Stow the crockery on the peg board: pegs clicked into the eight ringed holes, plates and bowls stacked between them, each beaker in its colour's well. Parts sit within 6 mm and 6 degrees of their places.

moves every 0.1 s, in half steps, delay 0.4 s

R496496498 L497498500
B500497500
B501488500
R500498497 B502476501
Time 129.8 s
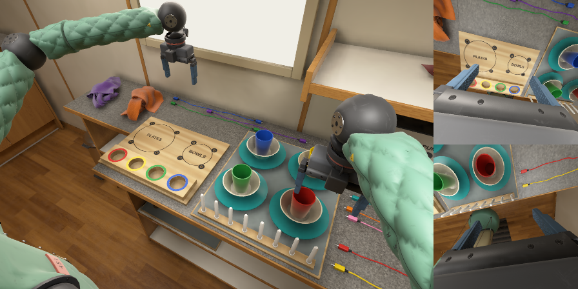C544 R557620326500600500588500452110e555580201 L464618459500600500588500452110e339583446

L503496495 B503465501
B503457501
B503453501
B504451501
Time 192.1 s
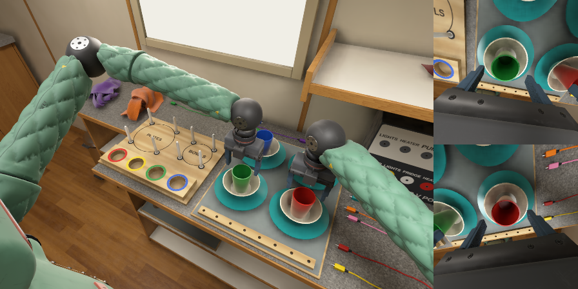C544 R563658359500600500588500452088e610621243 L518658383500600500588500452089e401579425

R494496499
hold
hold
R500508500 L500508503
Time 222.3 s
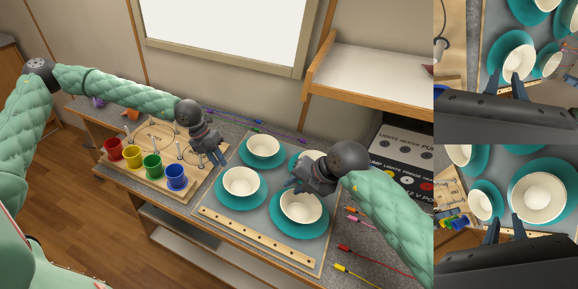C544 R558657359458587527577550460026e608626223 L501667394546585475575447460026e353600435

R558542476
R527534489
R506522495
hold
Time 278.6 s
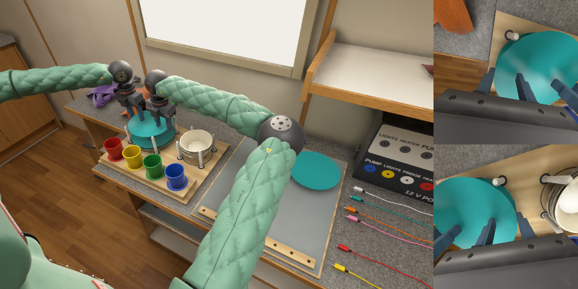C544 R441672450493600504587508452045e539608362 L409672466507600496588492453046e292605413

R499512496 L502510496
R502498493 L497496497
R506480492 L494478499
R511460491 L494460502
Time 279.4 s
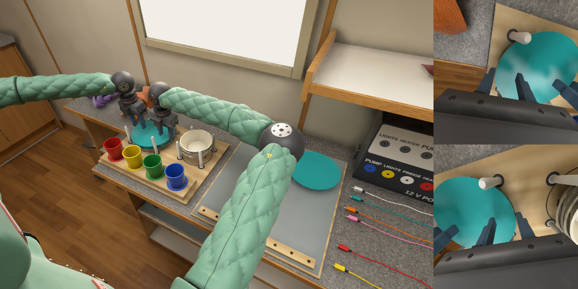C544 R442676448493600504588509453043e541612362 L408676467508600496588491453044e291607413

R568474434500502500500 L570474438500504500500e550480526
R579476426500504500500 L581478429500504500500e554478528
R581478419 L583478422500504500500e560474529
R583478415498504501500 L584476419
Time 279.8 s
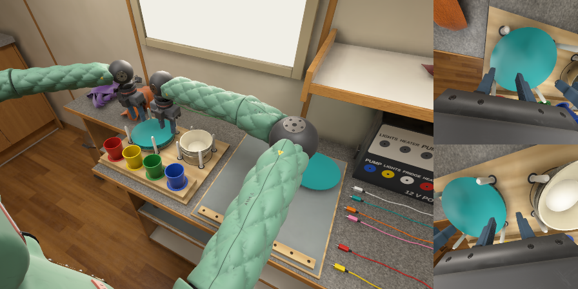C544 R451665440493600505587509452043e549604355 L417665459508600496587491452044e295601414

R582480418 L583478422500502500500
R584482419499504498500 L586482422500504500500e581478533
R586486422 L590486424e588474532
R589488425 L593488430499504498500e594474530
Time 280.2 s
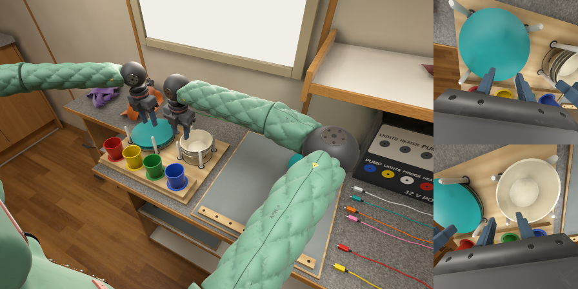C544 R466661426492600505586509450043e566602341 L432661445507600496586492450044e305595419

R594492432498504501500 L595492436e601478529
R598496436 L600496439500504500500e609484530
R603502442500504500500 L605502445e618486528
R605508448 L606508453500504500500e620492524
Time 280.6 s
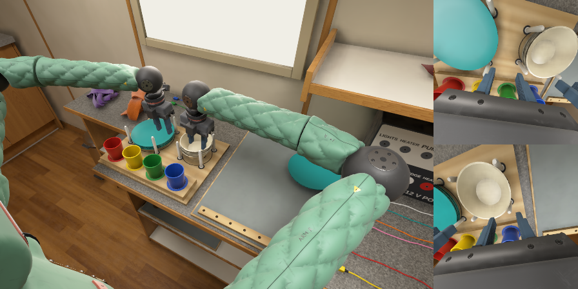C544 R484659410493600505585509448043e582601323 L451659430507600496585492448044e322589424

R608514456499504498500 L609514460e623498521
R608520461 L612520466499504498500e623506518
R607528470499504498500 L609528476e625514514
R605536477 L606536481502502499500e623522511
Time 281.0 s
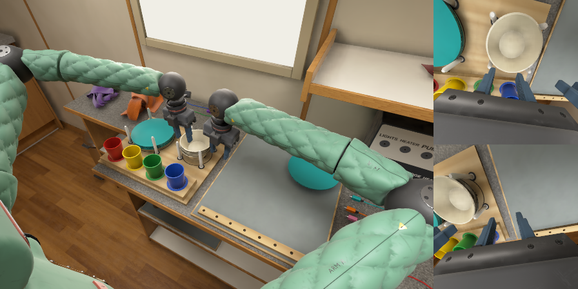C544 R505660398493600505584509446043e595604303 L472660419507600496584492446044e344585429

R603538484500502500500 L605538487502502499500e619528507
R604538488500504500500 L606538491500504497500e621532503
R606536491 L608536497e617536498
R608528497 L609530501502504499500e620538492
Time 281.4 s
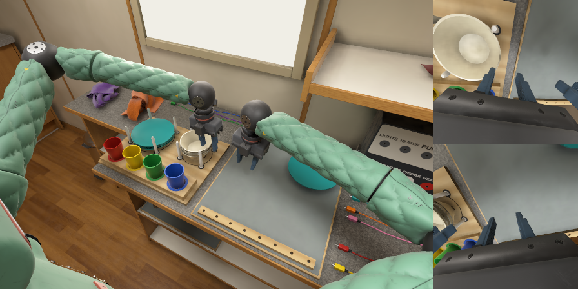C544 R530667391493600505582509444043e602609285 L498667413507600495582492444044e368585432

R605522499500504500500 L609522504e618538487
R611514503 L613516506500504500500e620536480
R609508504502504499500 L610508508
R609504504500504497500 L611504510500502497500
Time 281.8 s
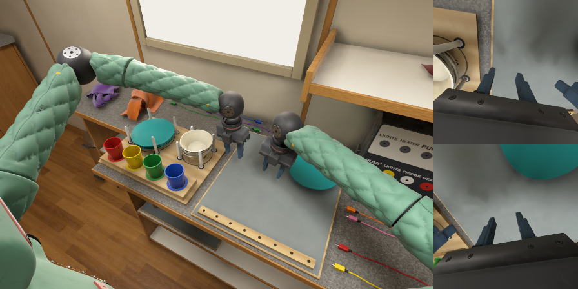C544 R553674390493600505581509442043e606614272 L522674413507600495581492442044e392590431

R609500504e502508490 L611498510500502497500
R609496507499502498500e500502497 L611496510502504499500
R609494504502504499500 L611494510502504499500
R601496503 L604496508
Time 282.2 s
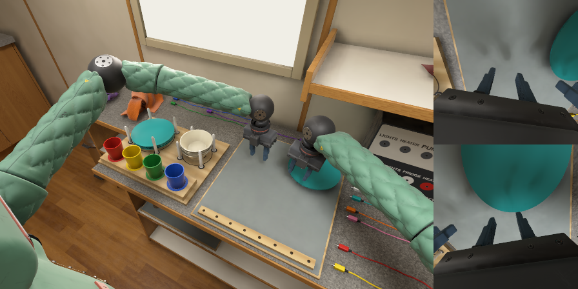C544 R577677391493600505579509440043e608617265 L546677415507600494580491440044e415596426

R577498502 L578498507502502499500
R544504503499502498500 L545502505
R517502502 L517500505
hold
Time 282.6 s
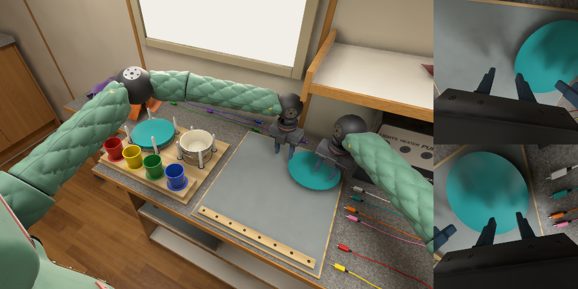C544 R599677392493600506578509438043e608618262 L569677416506600494579492439044e437602417

hold
hold
hold
hold
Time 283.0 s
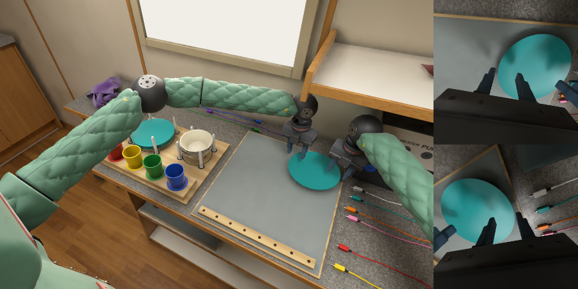C544 R603678393493600505578508438043e608618263 L573678417506600495578492438044e443604413

R496512501 L497512497e521520491
R494526499 L498528494e521526491
R496536498 L499536496
R499532498 L500534497
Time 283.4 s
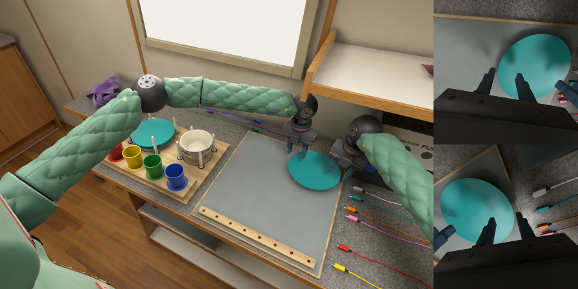C544 R603678392493600505578508438043e608618262 L573678417506600495578492438044e443604413

R494518502 L500520497
R491504505 L502506493
R488496504 L504496492
R490492503 L504492492
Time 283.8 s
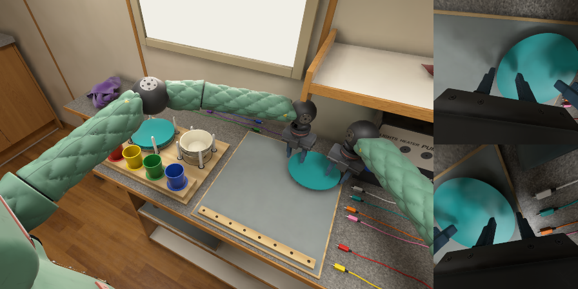C544 R603686393493600505578508438043e609621263 L573686416506600495578492438044e444607413

R491482502 L499480496
R488468502 L495468494
R468462495501498502500 L474464487
R445464486 L448466478499500498500
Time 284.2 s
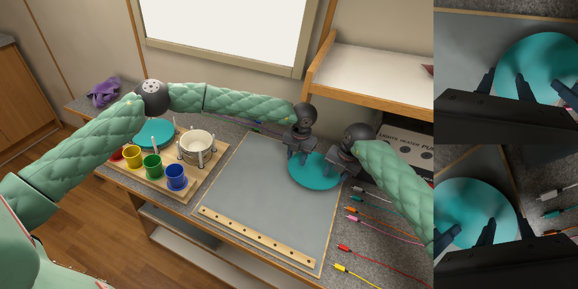C544 R602686393494600505578508438044e608621264 L574686416506600495578492438045e445608413

R414468477501498502500e501494494 L419468468499498498500
R396472471502496499500e501492494 L400474463
R387474468e500494497 L390474460499498498500
R388476470501498502500e498496507 L390476460499498498500
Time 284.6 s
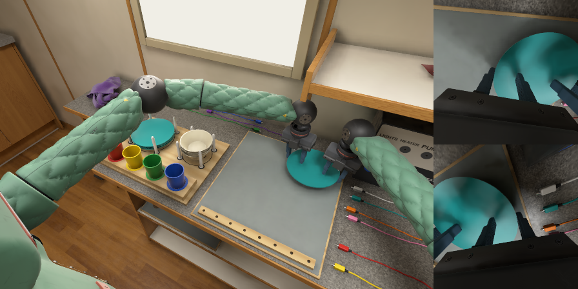C544 R597681392493600505578508438044e609619262 L569681414506600495578492438045e439603415

R387476476500496503500e499494514 L390474466497496500500e415476528
R382474482e496494529 L388474473
R381470493500496503500e494490541 L386468484497498500500
R383470505e492490553 L387470494500498500500
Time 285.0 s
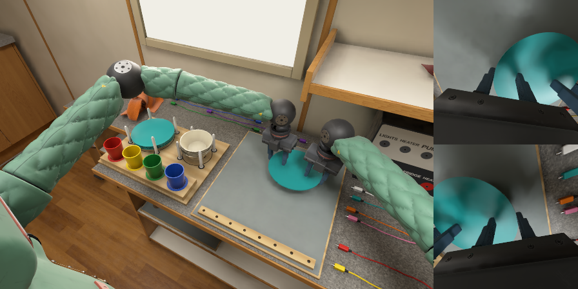C544 R576676385494600505579508440044e609617259 L548676407507600496580492440045e420595424

R382466516501496502500e487488570 L385468508500498500500
R385466526e483486581 L390468517497498500500
R388466534501496502500e476480591 L392466526497496500500
R388466540 L392466531
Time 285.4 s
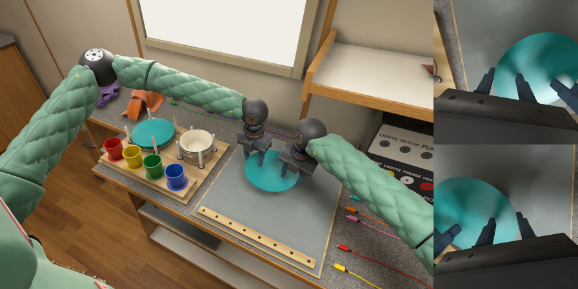C544 R550670384494600505581508442044e608614265 L522670404507600496581492442045e399587429

R390466546501498502500 L395466536
R393468549501498502500 L399468541499498498500e399504502
R393470556501496502500 L396470546499496498500e395504498
R395474557501496502500 L398474549e401510495
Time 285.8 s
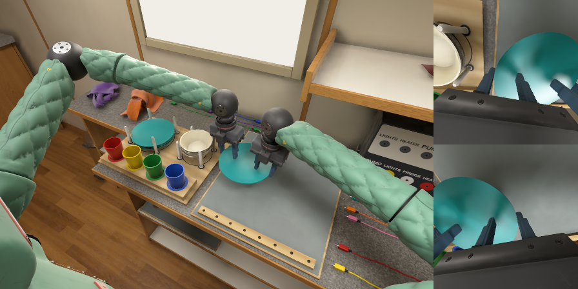C544 R531665389494600505582508444044e604609281 L502665409507600496582492444045e376584431

R396478562 L401478552500498500500e402518494
R395482565501498502500 L401482555500498500500e406524492
R398486565501496502500 L403486555500496500500e409526489
R398488568503496503500 L401488560e411526485
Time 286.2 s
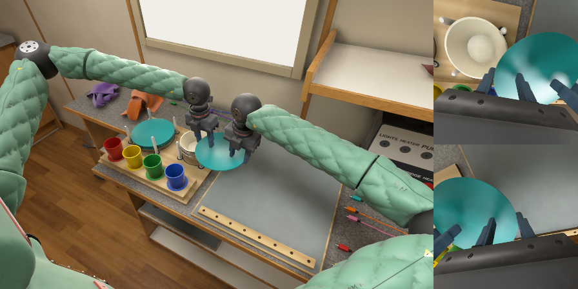C544 R511660400494600504584507446044e596604301 L481660419508600496583491446045e353584430

R401490568503496503500e429498599 L404490560499498498500e416526483
R401494568e423500596 L407492560499498498500e421528482
R402496570501498502500e418502595 L406496561500498500500e425530481
R403498568501498502500 L409498559500498500500e432530480
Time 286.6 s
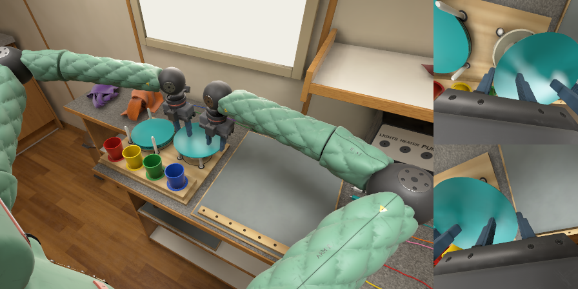C544 R491658413494600504585507447044e583601321 L460658432507600496585492448045e331587427

R403498568504496502500 L409496559500496500500e434532479
R402498567504496502500 L407498560e437528476
R401500568 L407500560500498500500e443530477
R401500568501498502500 L407500560500498500500e444528476
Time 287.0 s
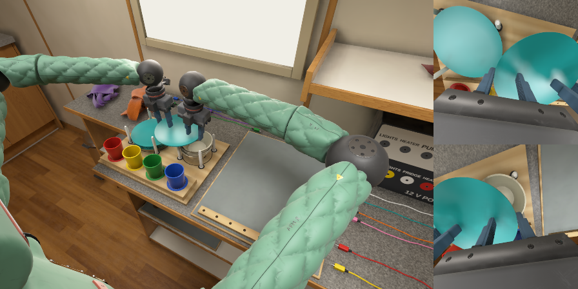C544 R471658427493600503586507449045e567600339 L441658445507600496586491449045e313592422

R408504564501496502500 L413504555e452530479
R422508553 L427508546499498498500e463526483
R448518534 L453518528
R473526517 L479524512
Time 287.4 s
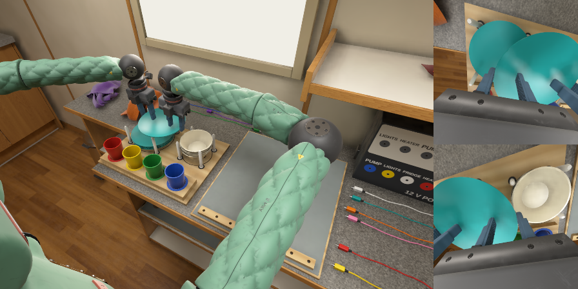C544 R449659443493600503587507451045e549600354 L418659460507600496587492452045e299598415

R489522506 L497520500
R496510501 L503510497
R496502501 L503504495502500499500
R494498499
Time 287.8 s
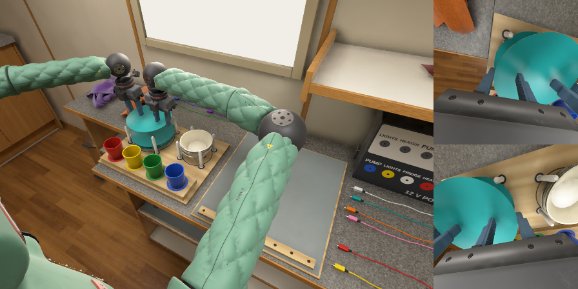C544 R440664449493600503587507452044e538603362 L409664466508600496588491453045e292602412

hold
hold
hold
R500502500 L508502494
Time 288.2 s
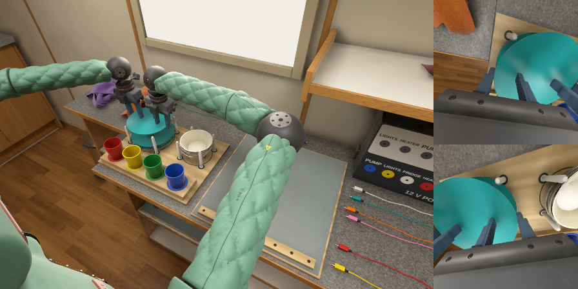C544 R440665449493600503588508452045e538604362 L409665466507600497588492453045e291603412

R502512499 L508512494
R502524499 L508524494
R499532498 L505532493
R497542500 L505542493
R496548498 L503548495e514510511
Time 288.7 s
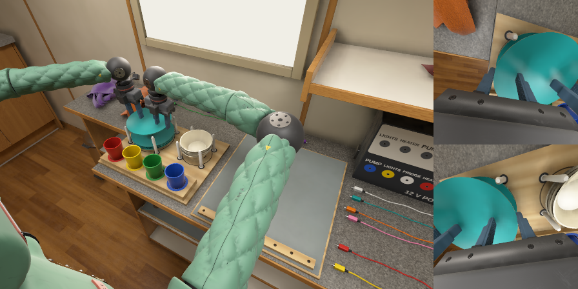C544 R440666450493600503587508452045e538605362 L409666466507600497588492453045e292603412

R496538498 L503540495e514510511
R499524498 L503522495
R502510496 L499510496
R505500493 L496498498
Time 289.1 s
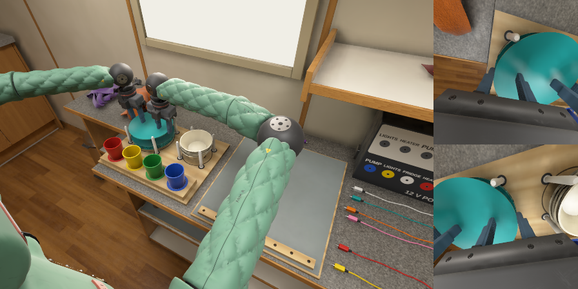C544 R441676449493600503587508452044e539610363 L409676466507600496588492453045e292606413

R508486494 L493488501
R508474491 L491476502
R507450484 L489454493
R506428469500500500540 L486430483
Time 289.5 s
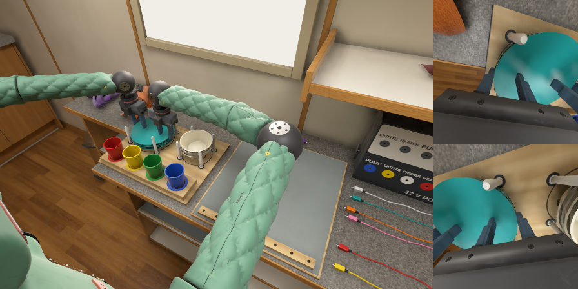C544 R441680449493600503587508452044e539612363 L409680466508600496588491453044e292607413

R507412448500500500540 L477414465e480484482
R505412427500500500540 L465412451500500500540e467488472
R507422414500500500540 L456416440500500500540e461496468
R507428407500498500523 L451424434498500501540
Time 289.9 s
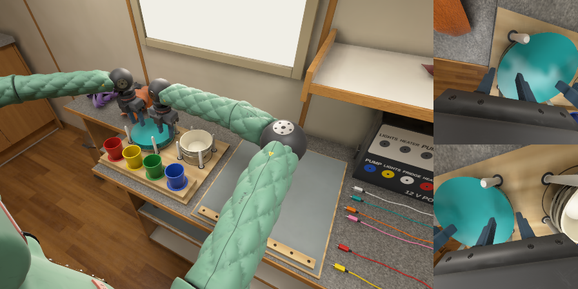C544 R443671446493600504587508452047e542607360 L407671466508600496588491453044e289606411

R510438402 L448434429498500501540
R509450400e539474463 L448448429498500501538
R507476414e530482470 L456476440
R506500431e523500481 L466502455
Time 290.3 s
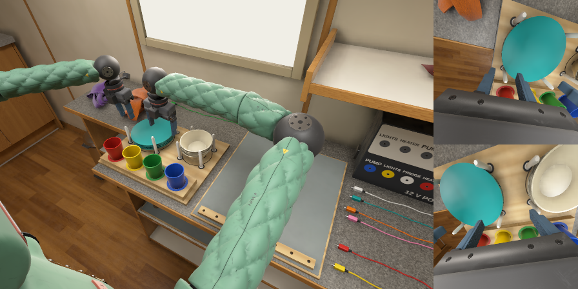C544 R444656432493600504587509452110e550597353 L400656456508600497588491453061e279605403

R504522458e513516494 L481524474
R502530480 L493530488
R502522493 L499520496
hold
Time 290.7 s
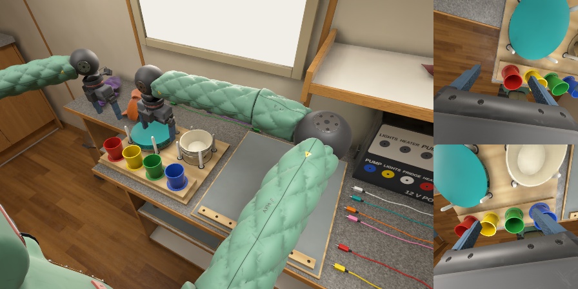C544 R445649412493600505588509453110e558593345 L389649442508600496588491453110e270610395

hold
hold
hold
hold
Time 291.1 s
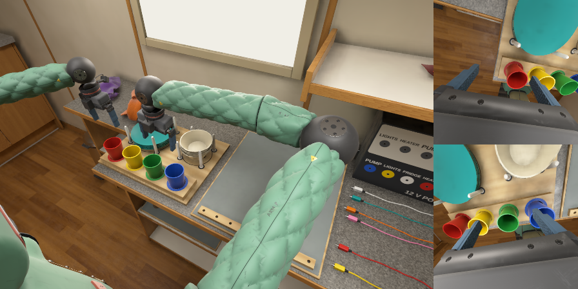C544 R446654410493600504588508453110e559595345 L388654441508600496588491453110e269611394

R502498496 L503496497
R503498495 L503496495
L503496495
hold
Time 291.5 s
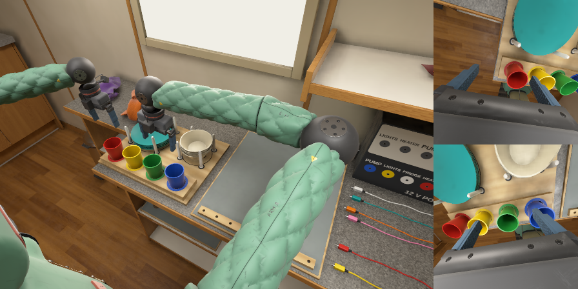C544 R446653410493600504588508453110e559595345 L388654441508600496588491453110e269611393

hold
hold
hold
hold
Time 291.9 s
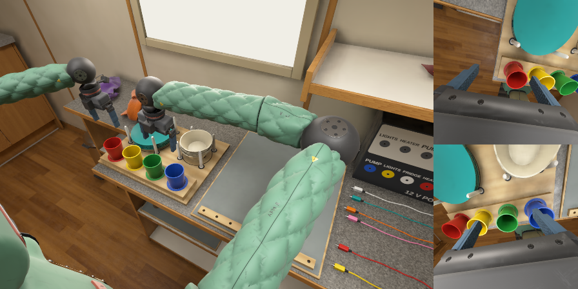C544 R446653409493600504588508453110e560595345 L388654441508600496588491453110e269611394

hold
hold
hold
hold
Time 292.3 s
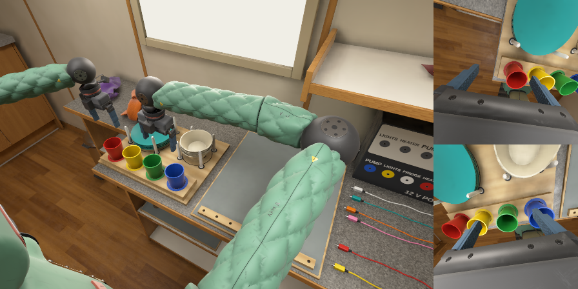C544 R446653409493600504588508453110e560595345 L388654441508600496588491453110e269611394

hold
hold
hold
hold
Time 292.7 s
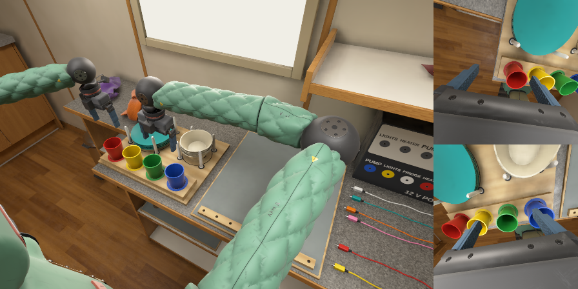C544 R446653409493600504588508453110e560595345 L388654441508600496588491453110e269611394

done
